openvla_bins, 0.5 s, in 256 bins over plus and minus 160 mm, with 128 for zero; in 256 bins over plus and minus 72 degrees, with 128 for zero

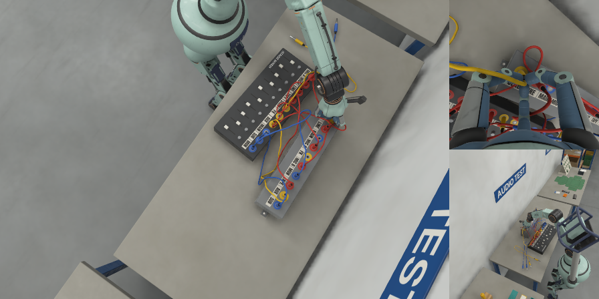R 397 -116 1207, 31 36 88, -53 83 -15, 5, tips 0 -11 132, 8 5 133, -11 6 132. Base. Camera 2143, 0 -21 -98

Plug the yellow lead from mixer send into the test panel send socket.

123 120 103 128 128 128 61 128 106 138 154 144 144 101 143 144 128 128 128
